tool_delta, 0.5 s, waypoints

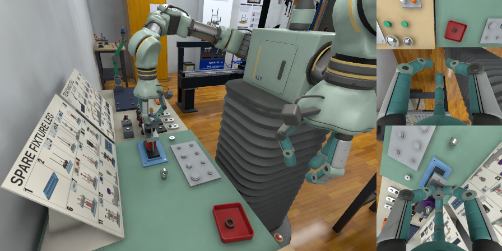R -122 315 566, 0 100 0, -92 0 -40, 18, tips 0 -17 146, 14 8 146, -15 9 146. L 217 214 236, 0 100 0, -79 0 61, 29, tips 0 23 146, 20 -11 146, -20 -11 146. Base. Camera 505, 2 51 86, 100 -4 0

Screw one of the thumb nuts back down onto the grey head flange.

R500500503500500500485t500513494i486490492m516491491 L499500500500500500499t500499500i500500500m501501500 B501500500
